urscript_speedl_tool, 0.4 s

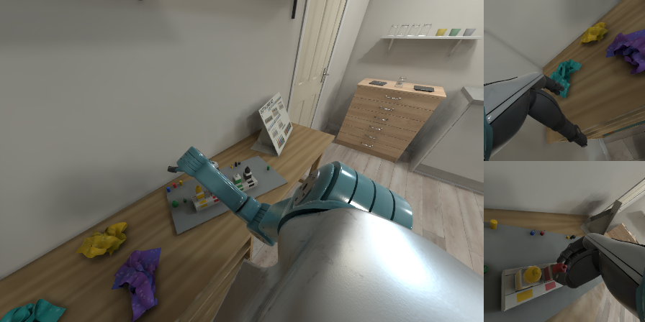R -125 483 473, 0 100 0, 29 0 96, 18, tips 15 30 124, 24 63 125, 6 63 125. L -352 456 -90, 5 100 -3, 86 -6 -50, 96, tips 15 12 123, 21 -106 124, 4 -106 125. Base. Head -60 38. Camera 1370, 0 61 79, 100 0 0

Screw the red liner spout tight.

speedl(in_tool([-0.001, -0.001, 0.002, 0.02, 0.01, -0.65]), a=5) # right
rq_move(193) # right
set_thumb([-0.003, -0.030, 0.006]) # right
set_index([0.003, 0.022, 0.003]) # right
set_middle([0.000, 0.019, 0.003]) # right
speedl(in_tool([0.000, 0.000, 0.000, 0.00, 0.00, 0.00]), a=5) # left
rq_move(0) # left
set_thumb([0.000, 0.000, 0.000]) # left
set_index([0.000, 0.000, 0.000]) # left
set_middle([0.000, 0.000, 0.000]) # left
set_base([0.000, 0.000, 0.000])
set_head([0.00, 0.00])
